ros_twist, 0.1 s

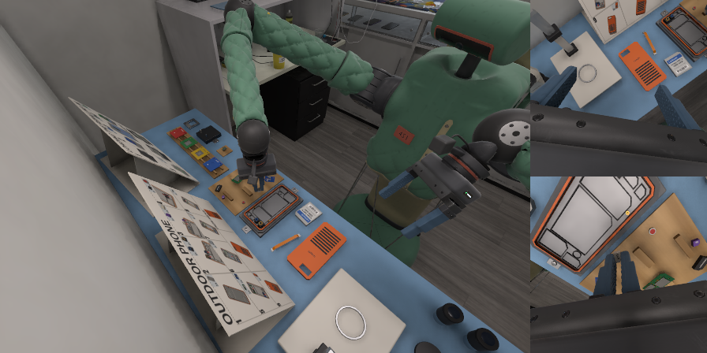R 639 -242 881, -1 0 -100, 86 -50 -1, 9. L 553 114 1067, 62 -27 -73, -65 -70 -30, 110. Base. Camera 914 156 1483, -40 -52 -75, -77 64 -4

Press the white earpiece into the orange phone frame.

right_twist: {linear: {x: 0.080, y: 0.067, z: 0.003}, angular: {x: -0.01, y: 0.01, z: 0.55}}
right_gripper: {position: 0.008}
left_twist: {linear: {x: 0.000, y: 0.003, z: 0.000}, angular: {x: 0.00, y: 0.00, z: 0.00}}
left_gripper: {position: 0.110}
cmd_vel: {linear: {x: 0.000, y: 0.000}, angular: {z: 0.00}}
